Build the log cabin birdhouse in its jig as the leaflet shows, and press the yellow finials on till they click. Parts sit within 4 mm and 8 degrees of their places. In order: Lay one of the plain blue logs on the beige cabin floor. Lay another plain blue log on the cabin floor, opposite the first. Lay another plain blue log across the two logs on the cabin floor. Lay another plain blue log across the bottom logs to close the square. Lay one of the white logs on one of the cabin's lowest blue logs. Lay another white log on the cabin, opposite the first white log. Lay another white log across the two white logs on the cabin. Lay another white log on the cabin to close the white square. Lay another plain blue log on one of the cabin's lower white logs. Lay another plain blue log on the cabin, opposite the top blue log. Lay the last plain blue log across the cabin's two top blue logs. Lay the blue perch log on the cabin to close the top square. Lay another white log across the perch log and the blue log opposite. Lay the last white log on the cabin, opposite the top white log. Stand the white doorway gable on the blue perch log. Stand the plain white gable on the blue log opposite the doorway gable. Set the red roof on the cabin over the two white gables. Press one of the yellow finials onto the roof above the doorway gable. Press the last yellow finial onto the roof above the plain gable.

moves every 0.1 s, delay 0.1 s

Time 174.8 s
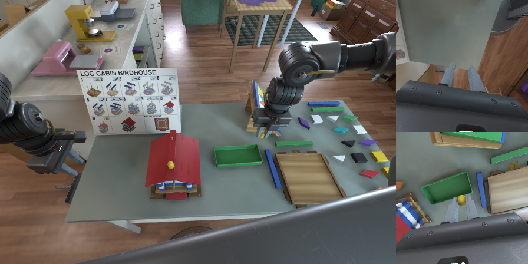C554 R560636349500600500600500500018e614544336 L407626309500600500500500400032e360532280 E488554

R443485492e447482522
R444485492e448487518
R443485492
R444486492
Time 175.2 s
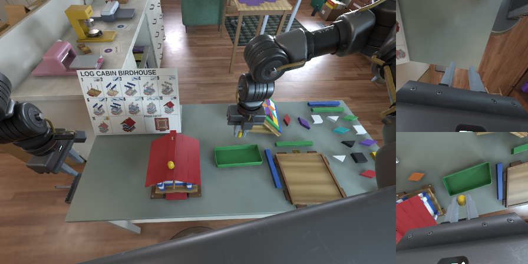C554 R534629345500600500600500500018e592536345 L407626309500600500500500400032e360532280 E488554

R444485492e443479507
R444485491e442478503
R443485492e442480499
R443486492
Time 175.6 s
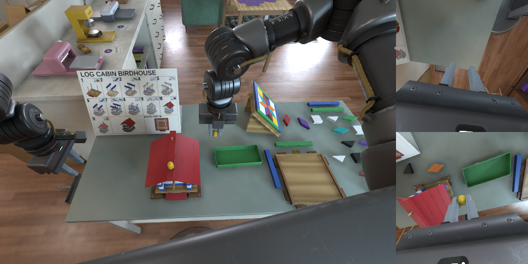C554 R512624341500600500600500500018e569530348 L407626309500600500500500400032e360532280 E488554

R444486493
R444488492
R446493492
R451500493
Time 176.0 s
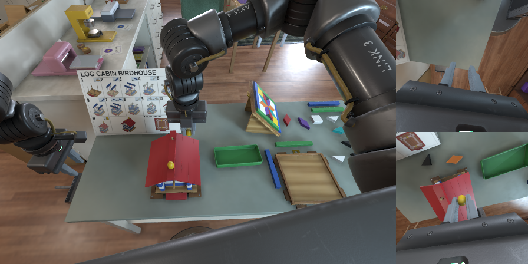C554 R489619338500600500600500500018e548526346 L407626309500600500500500400032e360532280 E488554

R462506494
R479506497
R493502499
hold
